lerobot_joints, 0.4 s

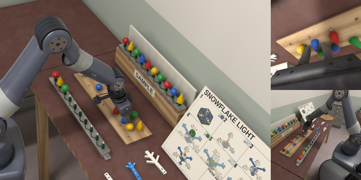R joints -9 43 88 -1 31 1, 581 78 840, 30 4 -95, -14 99 -1, 36. Torso joints 460. Camera 72 -1093 2113, 31 68 -66, 94 -32 11
{"j1.pos": -8.7, "j2.pos": 43.5, "j3.pos": 88.3, "j4.pos": -0.9, "j5.pos": 30.6, "j6.pos": 1.4, "grip.pos": 33, "t1.pos": 460.1}

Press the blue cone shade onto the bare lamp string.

{"j1.pos": -8.7, "j2.pos": 44.8, "j3.pos": 88.6, "j4.pos": -1.0, "j5.pos": 28.9, "j6.pos": 1.4, "grip.pos": 33, "t1.pos": 460.2}
